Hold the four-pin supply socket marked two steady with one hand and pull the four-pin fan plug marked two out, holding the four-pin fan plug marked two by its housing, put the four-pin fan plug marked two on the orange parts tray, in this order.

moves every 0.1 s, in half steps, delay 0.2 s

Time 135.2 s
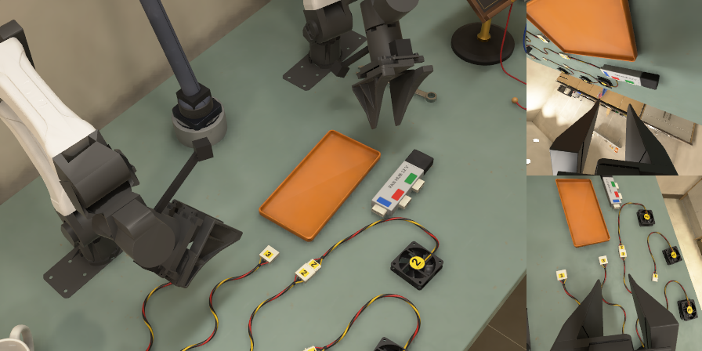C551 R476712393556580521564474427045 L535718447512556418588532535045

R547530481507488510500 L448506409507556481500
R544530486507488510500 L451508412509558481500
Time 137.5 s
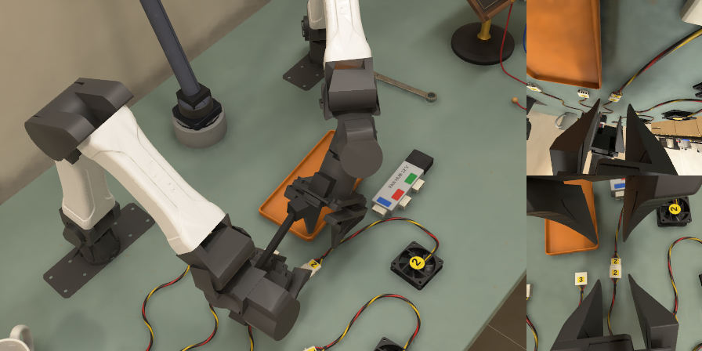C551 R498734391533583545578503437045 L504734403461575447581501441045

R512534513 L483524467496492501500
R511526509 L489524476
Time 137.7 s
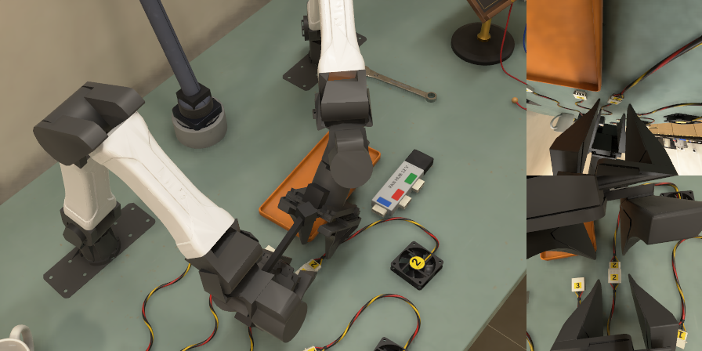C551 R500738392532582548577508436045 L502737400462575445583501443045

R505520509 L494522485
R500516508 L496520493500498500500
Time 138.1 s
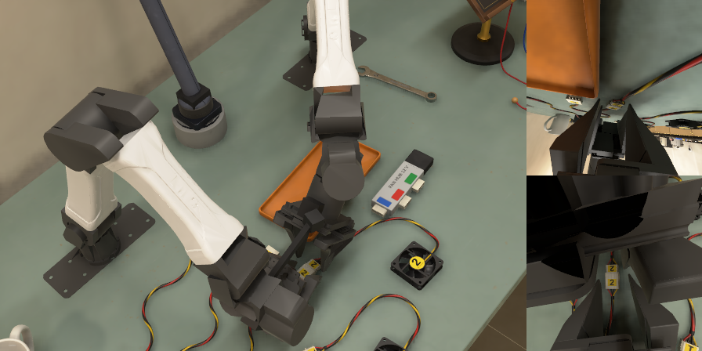C551 R501741393532582548576509435045 L500740397462573444584501445045

hold
hold
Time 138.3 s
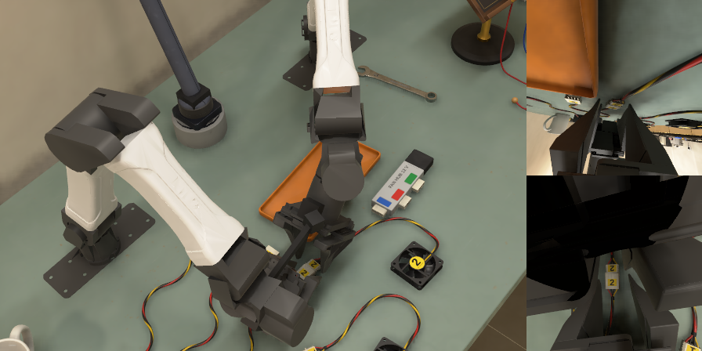C551 R501741393532582548576509435045 L500740396462573443584501445045

R500510506
R500512506504500501460
R500512506504500501460
R500510506502500499468
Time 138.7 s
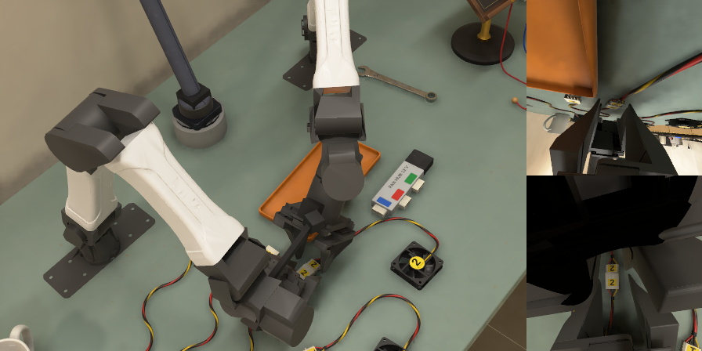C551 R501742393532582548576509435045 L500740396462573443584501445045

hold
hold
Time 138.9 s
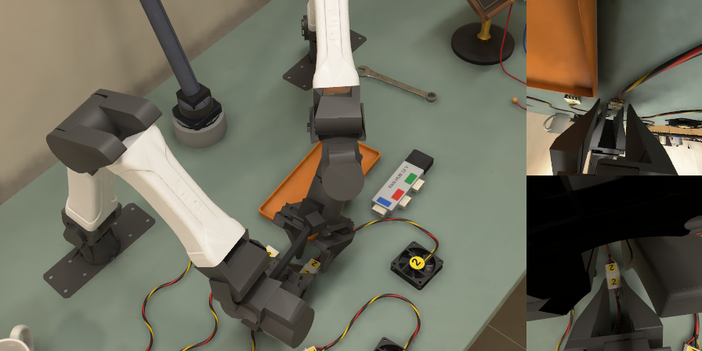C551 R502742393532581549576509435023 L500740396462573443584501445045

R497510505502500501500 L499518502504498499460
L499518502504498499460
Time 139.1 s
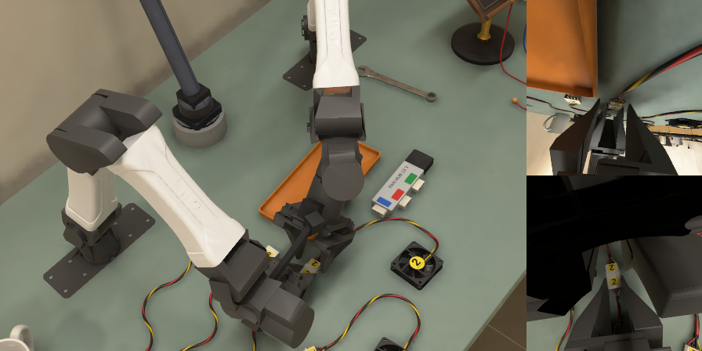C551 R502742393532581549576509435023 L500740396462573443584501445045

L501516502504498499460
L497514503502500501477
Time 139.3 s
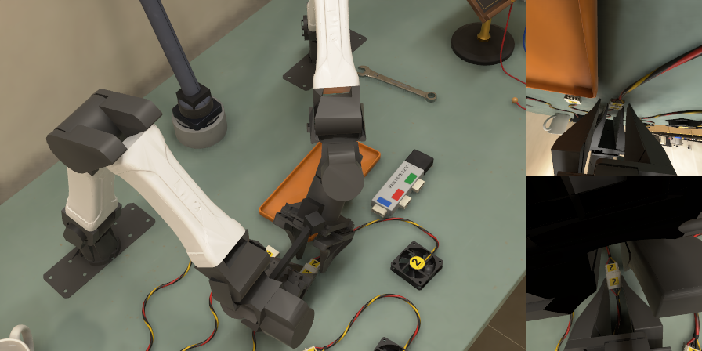C551 R501742393532581549576510435023 L500740396463573443584500446023

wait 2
R474532482494508516500 L518530536519488495500
R448552461486516533500 L544546567535474490500
R423574440479522550500 L565560598548464487500
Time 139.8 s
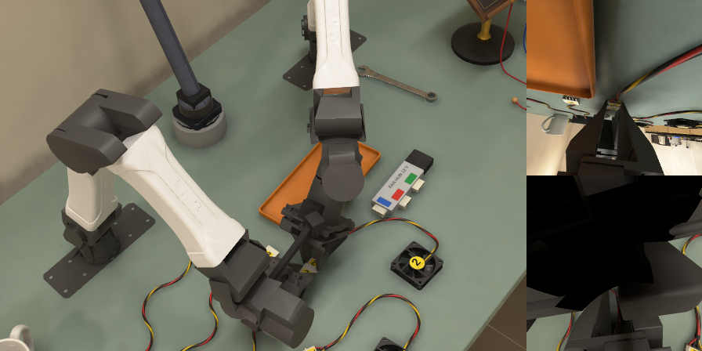C551 R501742393532581549576510435023 L500740396463573443584500446022

R406590422473528561500 L586574623560458483500
R401594420469524561500 L589576625559462481500
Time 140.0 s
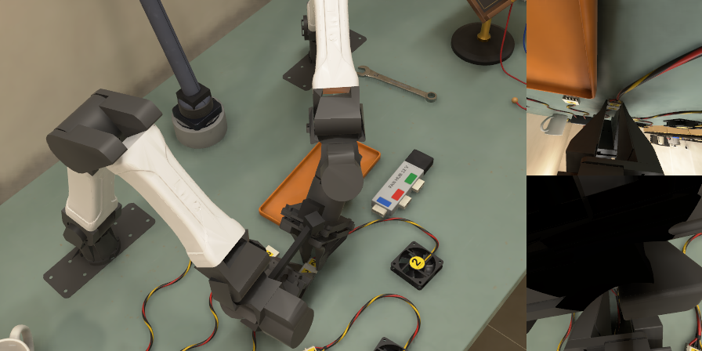C551 R501742392531582548574511434023 L501740397465574443586501449022

R399594422469520559500 L584574624559470480500
R397594429467508553500 L567572622555484481500
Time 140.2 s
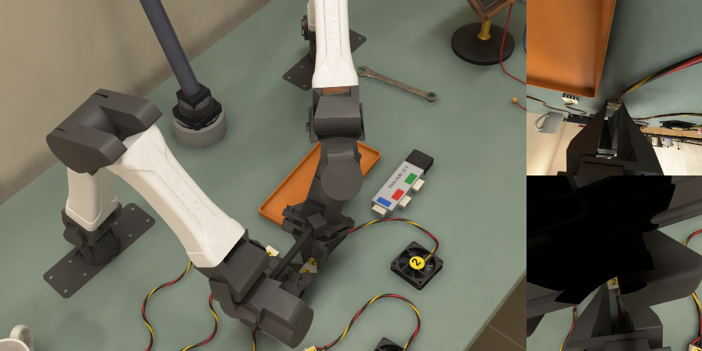C551 R501743392531582548572513432023 L502740397467575443588503453022

R395594438464494549500 L548570621550502484500
R396594446460482544500 L532568622546516487500
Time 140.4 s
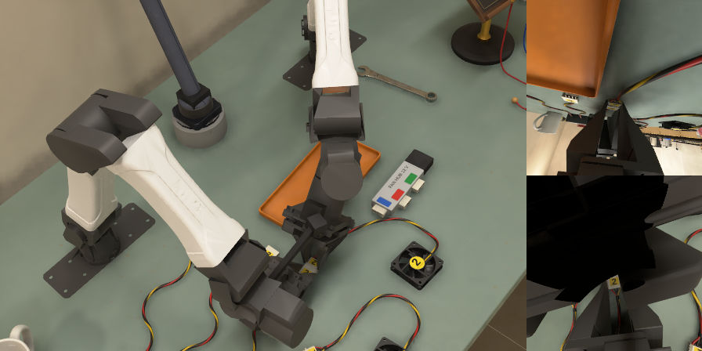C551 R501743392531582548572513432023 L502741397467575443589504454022

R395592452458476545500 L519566621547522491500
R397594452461482546500 L516566618550514492500
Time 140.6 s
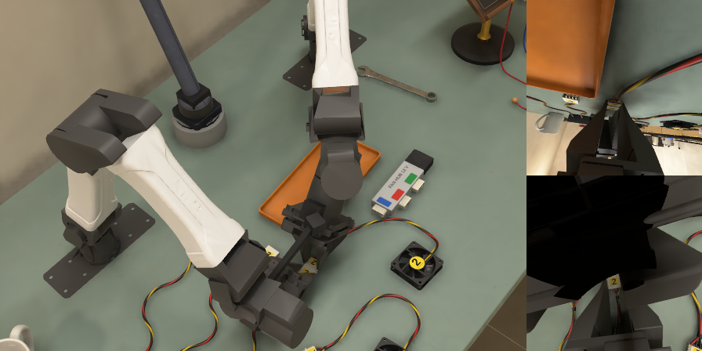C551 R501743392531582548575510434023 L501740397465574443586502450022

R399594449462490550500 L522566616552502494500
R401594442466504555500 L540568615556484491500
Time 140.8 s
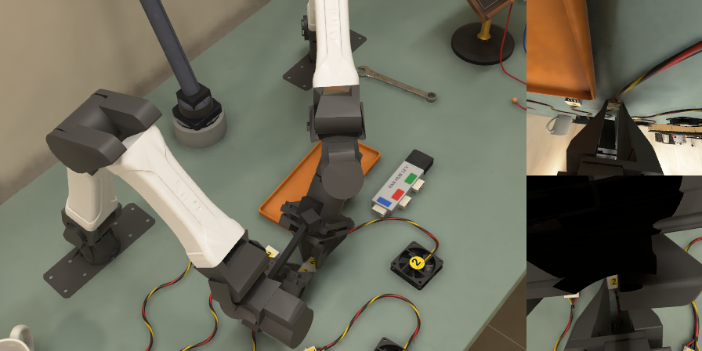C551 R500743392531582548579506438023 L501740398462573444582499442022

R403596436469518561500 L559572614559468490500
R407596426473530566500 L578576615563452487500
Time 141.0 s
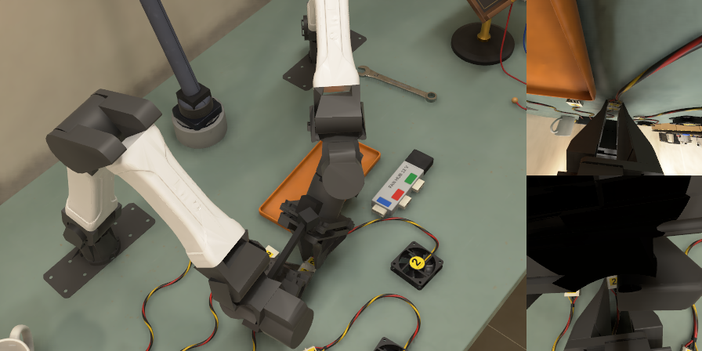C551 R500743392531582548579506439023 L501740398461573444581498441022

R407596420475536567500 L593576617564446482500
R407594420472530564500 L595576617563454478500
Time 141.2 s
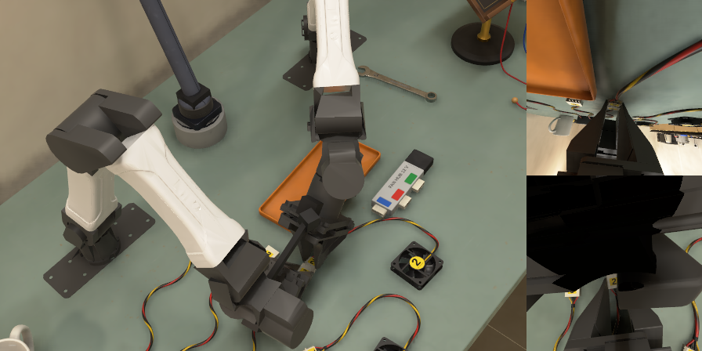C551 R500743392531582548577508437023 L501741398463574444583500444022

L594576615560464477500
L592576615
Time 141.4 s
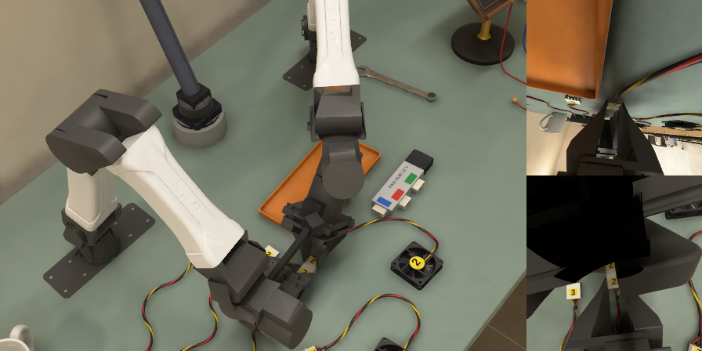C551 R500743392530582549573514433023 L502741398465574443588504452022

L592576615558468476500
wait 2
R403594429464506551500 L571574615554484479500
R402594438461492546500 L553572614551502482500
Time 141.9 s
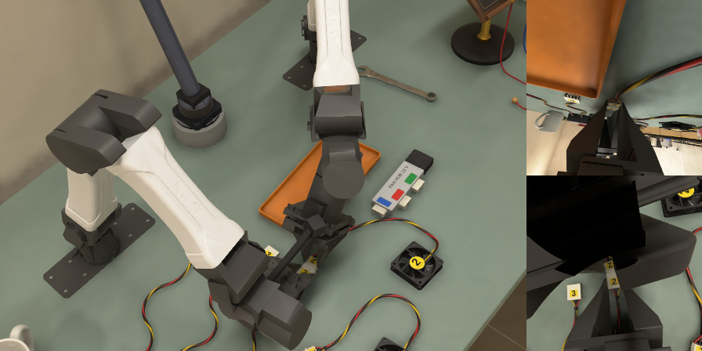C551 R500743392530582549572515432023 L502740398466574443588505453022

R400594447458480543500 L534570613546516485500
R398594454458476543500 L519566613545520490500
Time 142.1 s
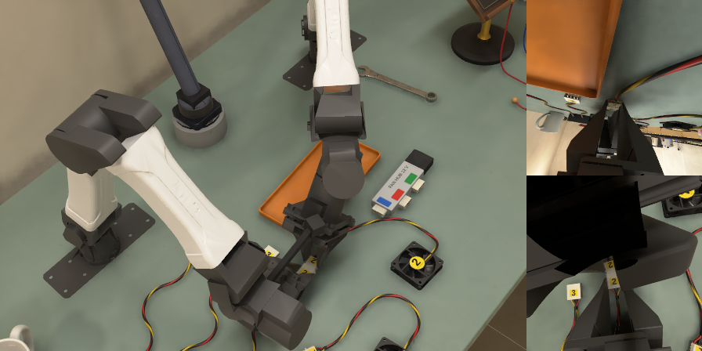C551 R500743392530582549573512433023 L501741398465574443587503451022

R400594455461482546500 L516566608546514493500
hold
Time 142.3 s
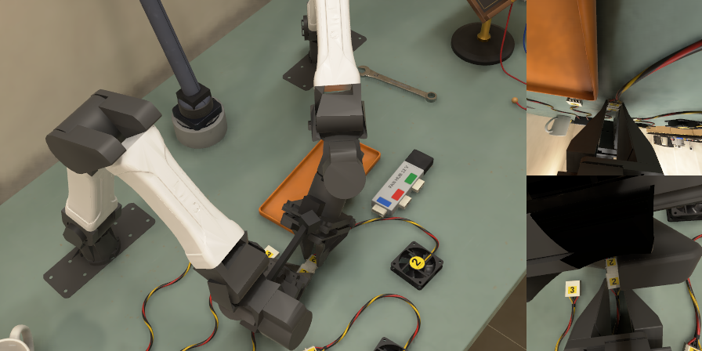C551 R500743392531582548578507438023 L502741400462575446582500443022

L513564590
hold
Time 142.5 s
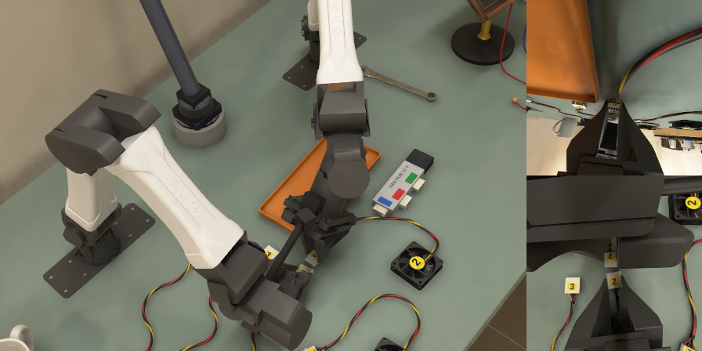C551 R499743392530583547580504441023 L502741401460576448579501439022

R409592457466496549500 L512558582540496493500
R426570467473496539500 L510532559528498494500
R448546477483498528500 L512502534515500496500
R470524490490500515500 L508462521508510498500
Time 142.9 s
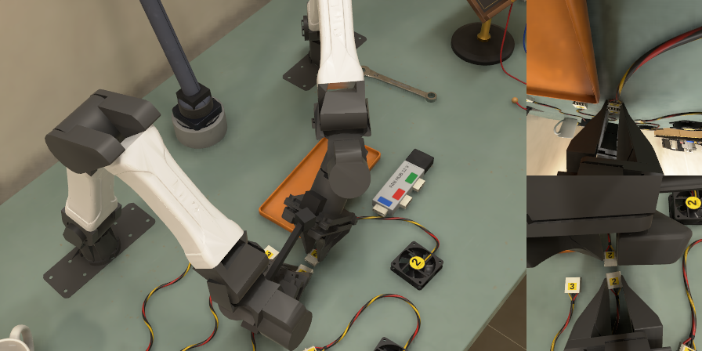C551 R499742392531583547580504441023 L502741401460576449579501439022

R490504501497500505522 L504424513502522499500
R494500502499500502500 L500400508498540499500
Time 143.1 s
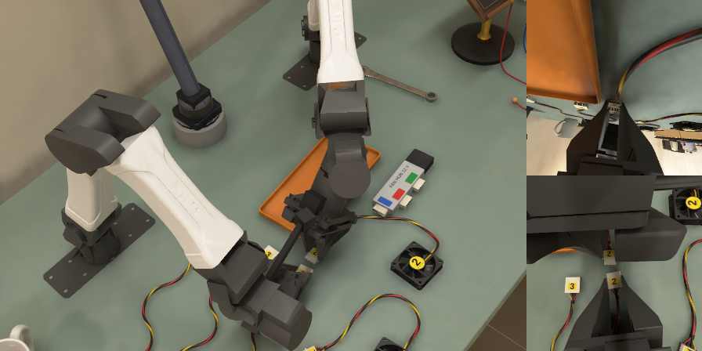C551 R499742392531582548581504441023 L502740402460577450579501438022

L497398513495554497500
R489506499 L490408524495564495500
